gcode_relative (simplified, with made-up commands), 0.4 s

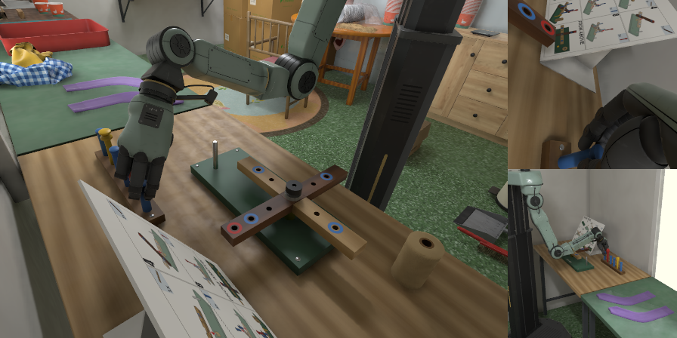R 344 523 81, 28 18 -94, -41 91 5, 9, tips 19 42 149, 31 69 150, 8 71 150, -13 49 76. Base. Camera 24 869 448, 23 -77 -59, -94 -32 5

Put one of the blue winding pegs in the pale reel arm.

G91 G1 X-32.9 Y-3.7 Z29.5 A-0.3 B-0.1 C2.4 S0.0
M100 (middle) 0.1 -1.4 -0.9
M100 (ring) 0.0 1.0 -4.1
